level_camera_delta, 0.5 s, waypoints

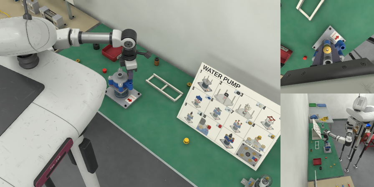R -59 1106 998, -2 100 0, 22 0 -97, 23. Base. Camera 1250, -1 78 62, 100 1 0

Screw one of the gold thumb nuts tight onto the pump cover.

R501500500500499500515 B499500500
